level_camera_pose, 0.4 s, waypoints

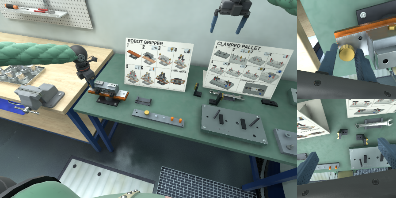R 368 299 685, 0 100 0, 99 0 -15, 110. L -349 593 613, 1 100 0, 73 -1 -68, 33. Base. Head 8 49. Camera 1547, 0 76 64, 100 0 0
R592575421500600500599500485110 L413648403501600500573499432033 B500500500 E500500

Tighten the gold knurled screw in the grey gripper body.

L413648403501600500599499510033
